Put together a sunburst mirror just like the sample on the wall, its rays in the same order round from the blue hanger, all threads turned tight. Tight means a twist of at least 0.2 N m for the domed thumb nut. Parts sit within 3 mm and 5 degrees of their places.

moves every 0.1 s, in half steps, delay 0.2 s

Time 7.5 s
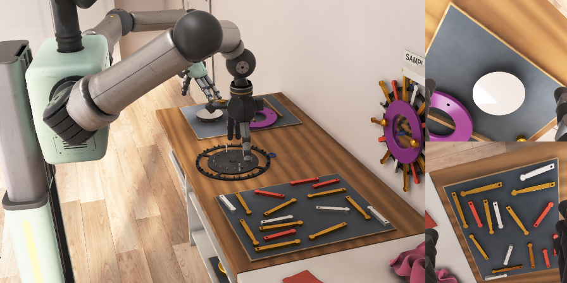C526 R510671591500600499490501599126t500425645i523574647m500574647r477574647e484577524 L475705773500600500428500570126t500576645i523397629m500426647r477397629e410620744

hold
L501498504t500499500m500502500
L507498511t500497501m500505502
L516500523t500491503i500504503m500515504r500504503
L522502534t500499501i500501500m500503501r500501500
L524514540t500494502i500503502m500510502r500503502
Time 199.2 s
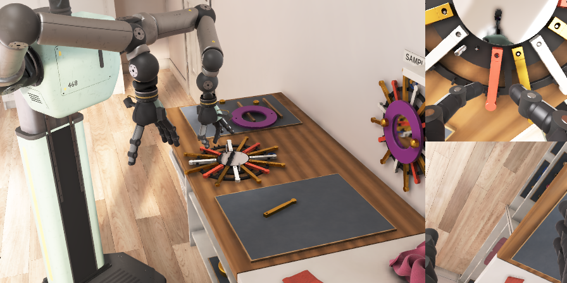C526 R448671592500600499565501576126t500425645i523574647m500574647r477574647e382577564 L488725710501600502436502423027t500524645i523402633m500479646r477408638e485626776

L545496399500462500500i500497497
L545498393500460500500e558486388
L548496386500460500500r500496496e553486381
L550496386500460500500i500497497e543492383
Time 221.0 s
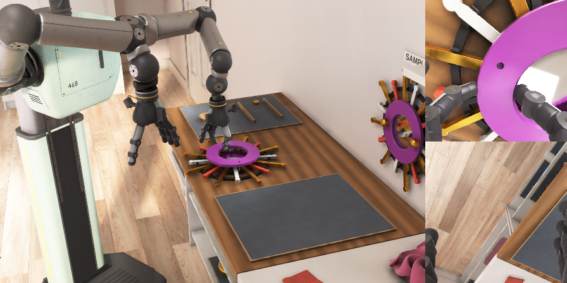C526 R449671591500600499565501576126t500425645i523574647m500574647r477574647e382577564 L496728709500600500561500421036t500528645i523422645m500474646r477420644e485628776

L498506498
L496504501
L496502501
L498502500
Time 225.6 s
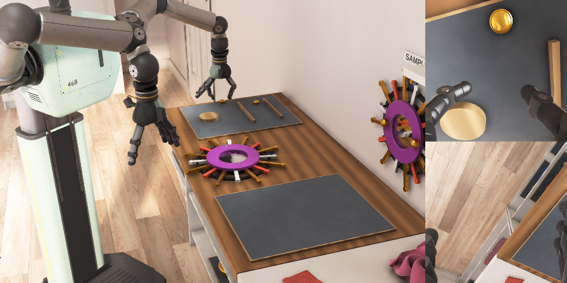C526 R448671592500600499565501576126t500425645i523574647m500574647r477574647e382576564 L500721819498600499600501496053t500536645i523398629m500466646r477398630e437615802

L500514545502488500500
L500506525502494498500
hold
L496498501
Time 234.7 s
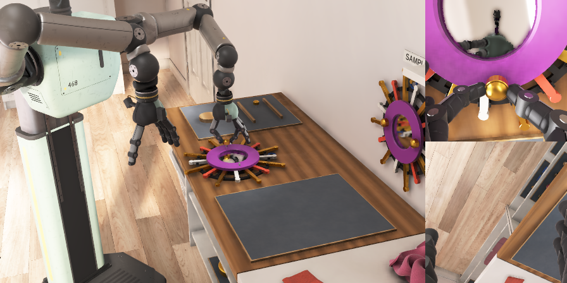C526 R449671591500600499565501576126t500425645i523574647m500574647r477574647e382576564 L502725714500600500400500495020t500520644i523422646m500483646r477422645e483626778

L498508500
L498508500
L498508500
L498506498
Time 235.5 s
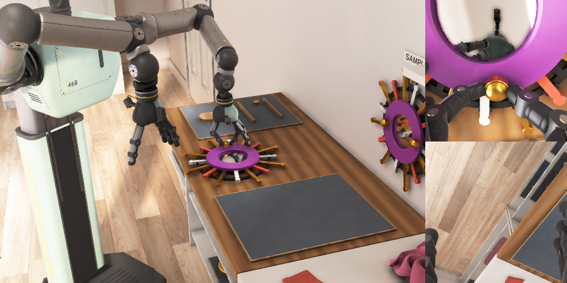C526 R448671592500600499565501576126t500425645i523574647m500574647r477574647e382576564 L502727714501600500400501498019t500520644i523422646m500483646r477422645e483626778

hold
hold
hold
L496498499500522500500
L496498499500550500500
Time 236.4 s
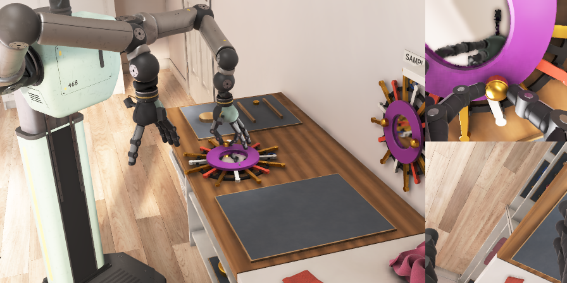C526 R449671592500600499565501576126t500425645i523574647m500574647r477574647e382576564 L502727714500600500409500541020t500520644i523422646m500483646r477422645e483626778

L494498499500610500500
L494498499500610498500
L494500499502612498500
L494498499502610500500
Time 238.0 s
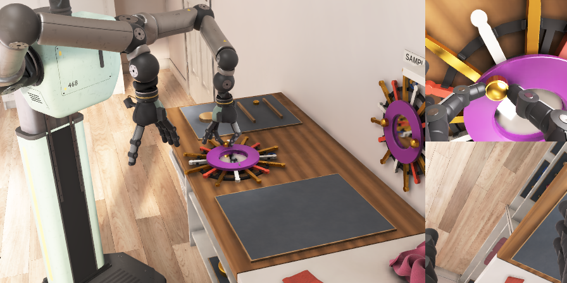C526 R449671591500600499565501576126t500425645i523574647m500574647r477574647e382576564 L502727714500600500583500444019t500520644i523422646m500483646r477422645e483626778

L497500503502610498500
L498498502502608498500
L498500502500612498500
L498500500500612498500
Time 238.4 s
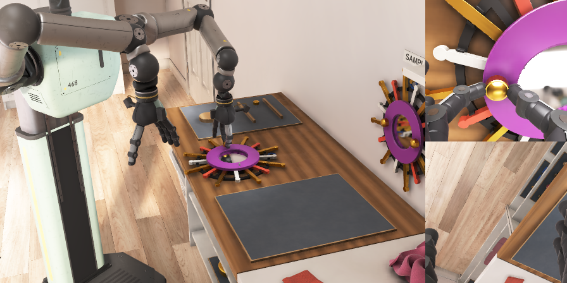C526 R448671591500600499565501576126t500425645i523574647m500574647r477574647e382576564 L502727714500600500514500401019t500520644i523422646m500483646r477422645e483626778

L498498500500608498500
L498500500500606500500
L498500500500588500500
L498498498500566498500
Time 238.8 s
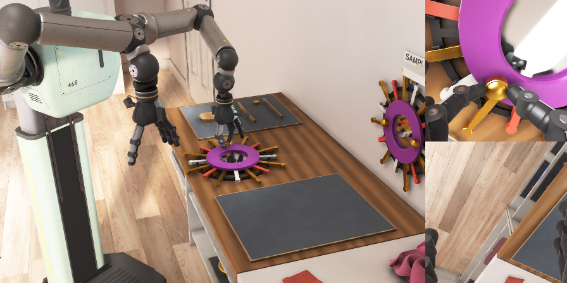C526 R449671592500600499565501576126t500425645i523574647m500574647r477574647e382576564 L502727714500600500437500422019t500520644i523422646m500483646r477422645e483626778

L498498498500534498500
L498500498500510500500
hold
hold
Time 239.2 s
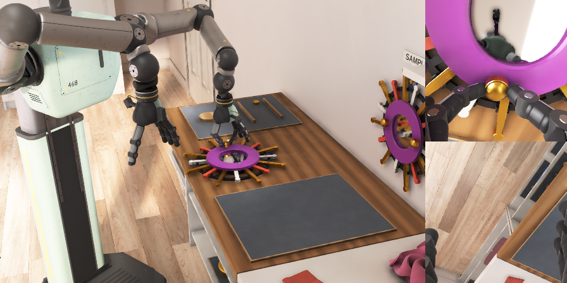C526 R449671592500600499565501576126t500425645i523574647m500574647r477574647e382576564 L502727714500600500412500453019t500520644i523422646m500483646r477422645e483626778

L498498500t500486495m500522491
Lt500500499m500501500
L498496498t500501500m500499500
L496496499500496500500
L498492500500478500500t500500499
L498490500500452500500t500501500m500500499
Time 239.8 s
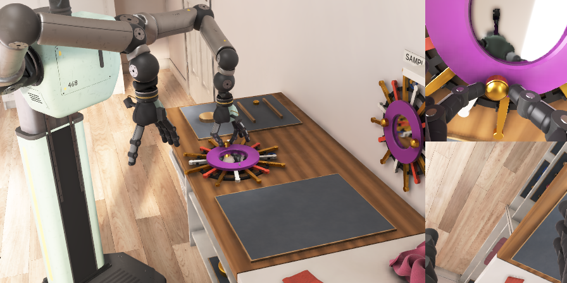C526 R449671591500600499565501576126t500425645i523574647m500574647r477574647e382577564 L502727714500600500412500453023t500522644i523422646m500481646r477422645e483626778

L496492501500422500500t500505500i500498499m500496500r500498499
L496496501500398500500t500507500i500487493m500492500r500487493
L496498501498388500500t500506501i500483489r500484490
L496498501498388500500t500503501i500483489m500496501r500483489
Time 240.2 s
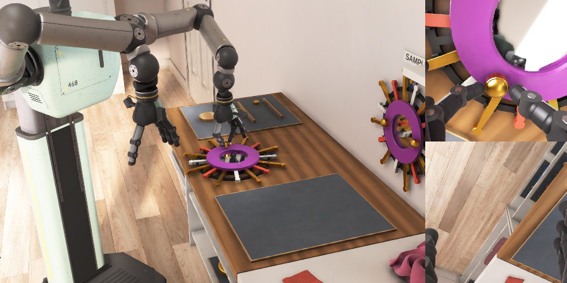C526 R449671591500600499565501576126t500425645i523574647m500574647r477574647e382576564 L502726714500600500441500420028t500524644i523421645m500479646r477421645e483626778

L496498501500388502500i500487490r500487491
L498498498500388502500i500491493r500491493
L498498498500388500500r500495496
L496498499500388500500i500497497r500497497
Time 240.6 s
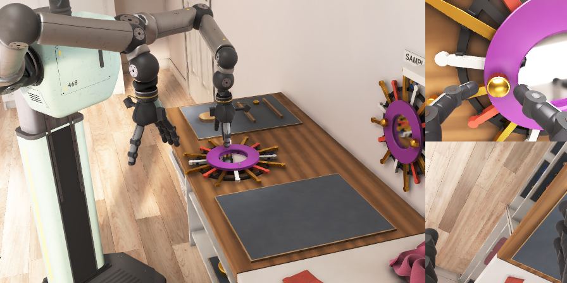C526 R449671592500600499565501576126t500425645i523574647m500574647r477574647e382576564 L501726714500600500520500402038t500529645i523402633m500473647r477401633e482626778

L496498501498388500500
L498498498498388500500
L498496498500388502500i500499499
L498496498500388502500
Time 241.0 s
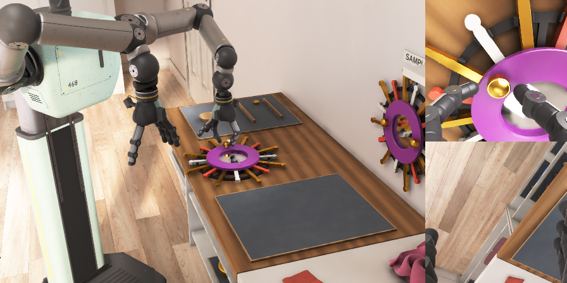C526 R449671591500600499565501576126t500425645i523574647m500574647r477574647e382576564 L501726714500600500586500450038t500529645i523398630m500473647r477398629e482626778

L498498498500386502500
L498498498500386500500
L498498498500388500500
L498498498498386500500
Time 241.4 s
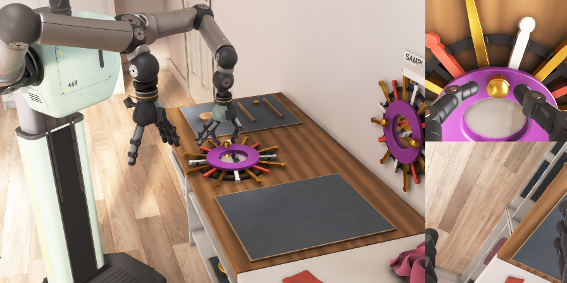C526 R449671591500600499565501576126t500425645i523574647m500574647r477574647e382576564 L501726714500600500598500522038t500529645i523398629m500473647r477398629e483626778

L498498498498388500500
L498498500498386502500
L498498500500388502500
L500498500500388502500
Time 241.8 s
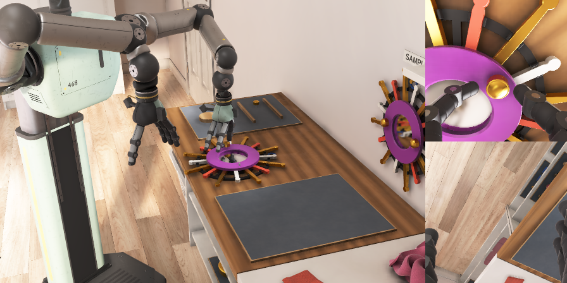C526 R449671592500600499565501576126t500425645i523574647m500574647r477574647e382576564 L501726713500600500550500587038t500529645i523398629m500473647r477398629e483626778

L500498500500388500500
L498498500500386500500
L498496500498388500500
L500496500498386500500
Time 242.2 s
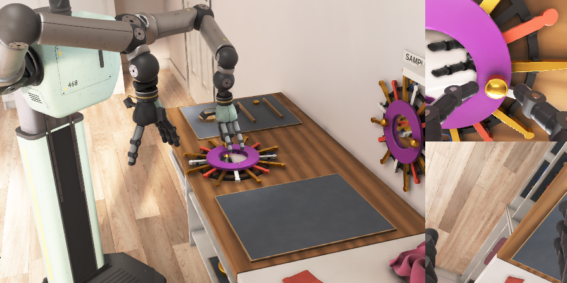C526 R449671591500600499565501576126t500425645i523574647m500574647r477574647e382576564 L502726713500600500459500591038t500529645i523398629m500473647r477398629e483626778

L498500500500388502500
L498502500500394502500
L498502500500412500500
L498502500500436500500
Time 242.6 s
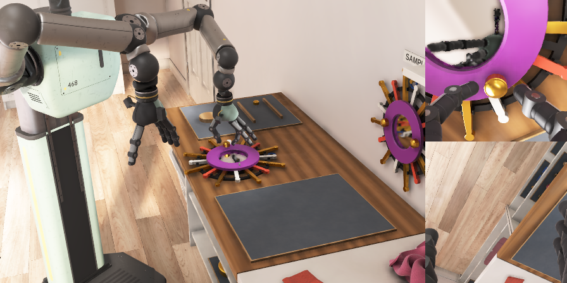C526 R448671592500600499565501576126t500425645i523574647m500574647r477574647e382576564 L502726714500600500404500529038t500529645i523398629m500473647r477398629e483626778

L496500501500466500500
hold
hold
hold
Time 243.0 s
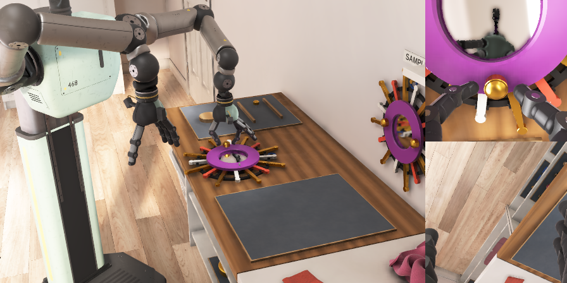C526 R449671592500600499565501576126t500425645i523574647m500574647r477574647e382576564 L502726714500600500401500490038t500529645i523398629m500473647r477398629e483627778

L498500500t500496500m500504500
L498502500500498498500t500495500m500506500
L498502500t500495500
L498500500500500500500t500495500m500506500
Lt500495500m500506500
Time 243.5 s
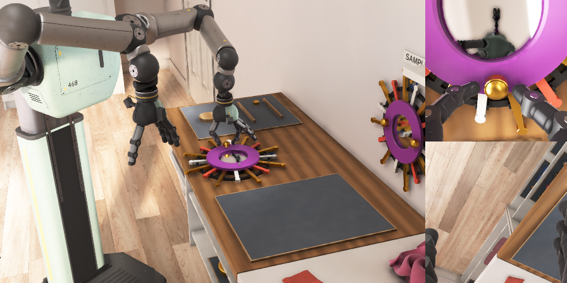C526 R449671591500600499565501576126t500425645i523574647m500574647r477574647e382576564 L502727714500600500401500489033t500526645i523398629m500476647r477398629e483626778

L498498498t500495500m500506500
Lt500499500m500502499
L498498500500504500500t500489496i500502502m500518493r500503503
L498498498500524500500t500479491i500504503m500533483r500505504
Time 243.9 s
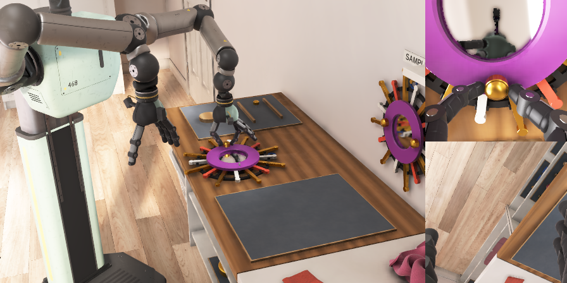C526 R449671591500600499565501576126t500425645i523574647m500574647r477574647e382576564 L502727714500600500401500489024t500522645i523398629m500481648r477398629e483627778

L498498498500548500500t500471485i500506505m500542474r500506505
L498496498500578498500t500472486i500506505r500506505
L495496497500600498500t500472486i500506505r500506505
L495496497500610498500i500507505m500541475r500507505
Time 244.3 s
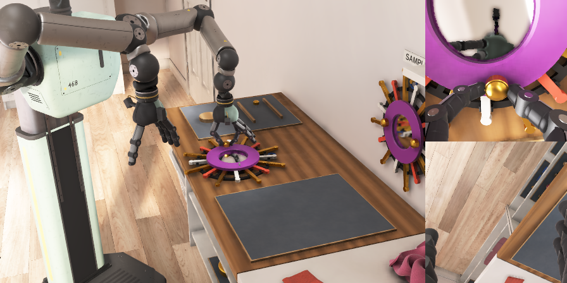C526 R449671592500600499565501576126t500425645i523574647m500574647r477574647e382576564 L502727714500600500400500508020t500520645i523401632m500483646r477402632e483627778

L496496499500614500500i500507504r500507505
L496496499502614500500i500507504r500507504
L494496499502612498500i500507504r500507504
L494496499500612498500i500506503r500507504
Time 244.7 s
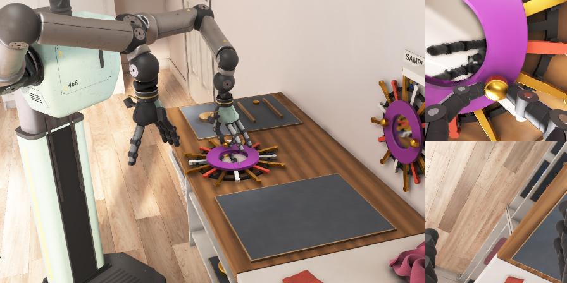C526 R449671592500600499565501576126t500425645i523574647m500574647r477574647e382576564 L502727714500600500428500569020t500520644i523408637m500482646r477408637e483627778

L494496499500610500500i500506503r500507504
L494496501502614500500i500505503r500506503
L494496501502612500500
L494496501502612498500i500503502r500503501
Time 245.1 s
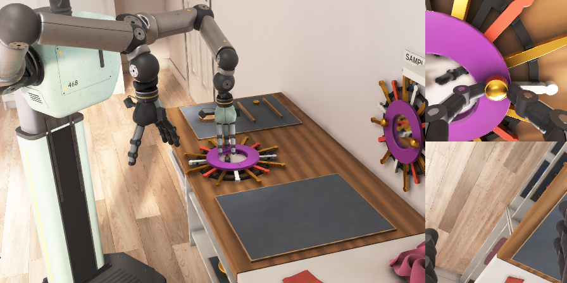C526 R449671591500600499565501576126t500425645i523574647m500574647r477574647e382576564 L502727714501600499503501600020t500520644i523416641m500483646r477416642e483626778

L495496503502612498500i500504502r500502501
L495496503502612498500
L495496503502612500500
L495496505502614500500
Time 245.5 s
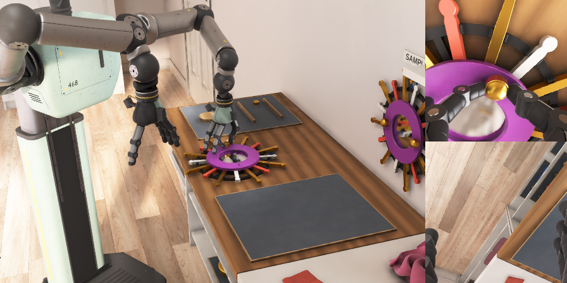C526 R449671591500600499565501576126t500425645i523574647m500574647r477574647e382576564 L502727713500600500583500556020t500520644i523420644m500483646r477421645e483627778

L497496505502612498500
L497496505502614498500
L497496505502612498500
L499496504502612498500
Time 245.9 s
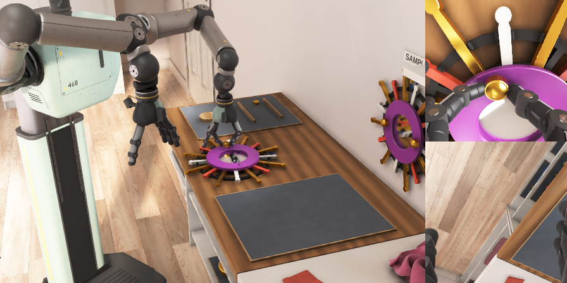C526 R449671591500600499565501576126t500425645i523574647m500574647r477574647e382576564 L502727713500600500599500486020t500520644i523422645m500483646r477422645e483627778

L499496504502614498500
L499496504500614498500
L501496504500610498500
L500496502500612498500
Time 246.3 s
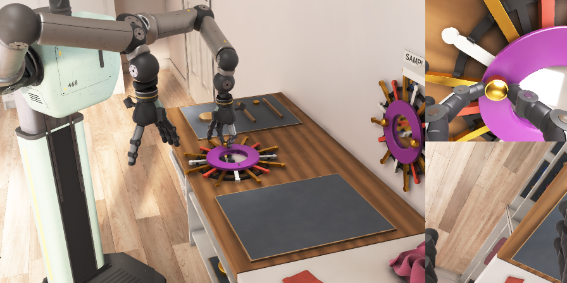C526 R449671591500600499565501576126t500425645i523574647m500574647r477574647e382576564 L502728714500600500545501411020t500520644i523422645m500483646r477422645e483627778

L500496502500614498500
L500496502500614498500
L500496500499608496500
L500496500500588498500
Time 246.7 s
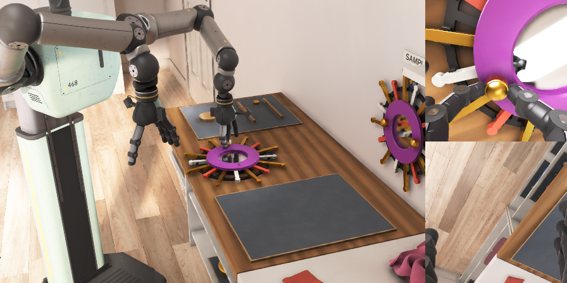C526 R449671592500600499565501576126t500425645i523574647m500574647r477574647e382576564 L502728714499600500474500403020t500520644i523422645m500483646r477422645e483627778

L500496500500564498500
L500496500500534500500
L500496500500510500500
hold
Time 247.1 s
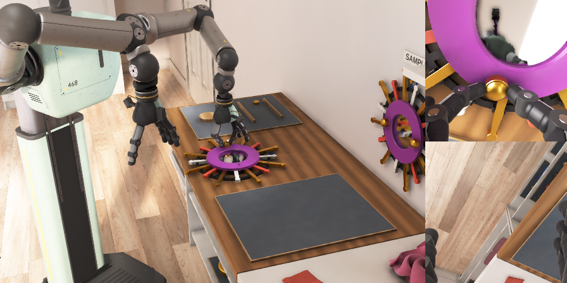C526 R449671592500600499565501576126t500425645i523574647m500574647r477574647e382576564 L502728714500600500414500449020t500520644i523422645m500483646r477422645e483627778

hold
Lt500485494m500523490
L500494498t500501500m500501500
Lm500499500
L498494498500496500500
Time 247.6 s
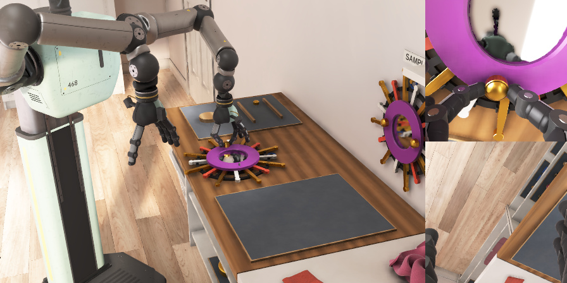C526 R449671592500600499565501576126t500425645i523574647m500574647r477574647e382576564 L502728714500600500412500453020t500520644i523422645m500482646r477422645e483627778

L498492500500476500500t500500499
L498492500500452500500m500500499
L496494501500422500500t500504500i500498499m500495500r500498499
L496496501498400500500t500508500i500488494m500491500r500487493
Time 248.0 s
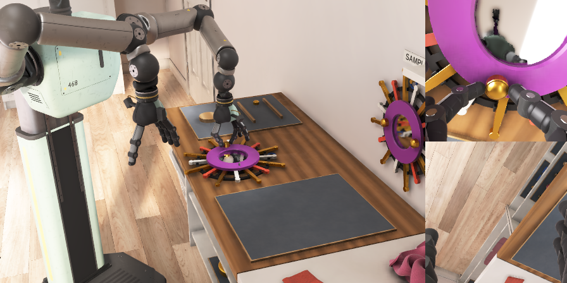C526 R449671591500600499565501576126t500425645i523574647m500574647r477574647e382576564 L502727714500600500418500443025t500523645i523422645m500481647r477422645e483627778

L497498503498390500500t500507500i500483491r500482489
L496498501500386502500t500504501i500484490m500496500r500482488
L498498498500386502500i500488491r500487491
L498498498500388500500i500492493r500491493
